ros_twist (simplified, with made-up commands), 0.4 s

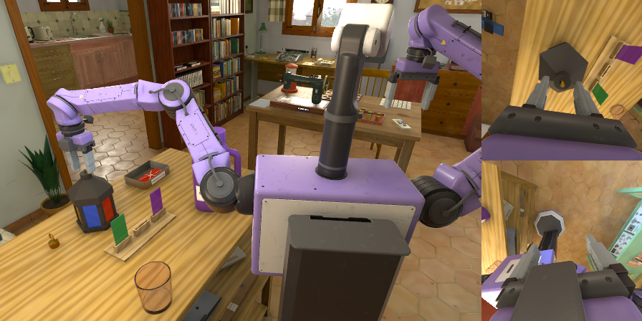R 337 -258 448, 0 0 -100, 0 -100 0, 94. L 268 726 226, 0 0 -100, -21 -98 0, 49. Base. Camera -529 163 706, 88 6 -47, 7 -100 1

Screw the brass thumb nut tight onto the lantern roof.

right_twist: {linear: {x: 0.000, y: 0.000, z: 0.000}, angular: {x: 0.00, y: 0.00, z: 0.00}}
right_gripper: {position: 0.094}
left_twist: {linear: {x: -0.159, y: 0.105, z: 0.042}, angular: {x: 0.00, y: 0.00, z: 0.40}}
left_gripper: {position: 0.049}
cmd_vel: {linear: {x: 0.000, y: 0.000}, angular: {z: 0.000}}
